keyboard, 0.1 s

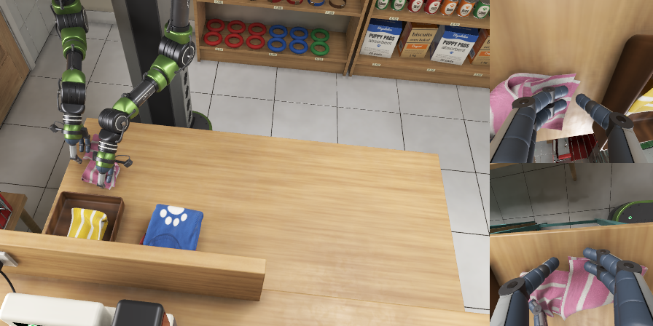R -537 1334 918, -1 99 -13, 10 13 99, 36, tips 0 -27 146, 12 26 147, -12 26 147. L -438 1332 803, -23 96 -18, -9 -20 -98, 11, tips 0 15 145, 12 -13 146, -12 -14 146. Base. Camera 1356, 3 83 56, 100 -4 0

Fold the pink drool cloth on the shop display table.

R> a1 s1 z2
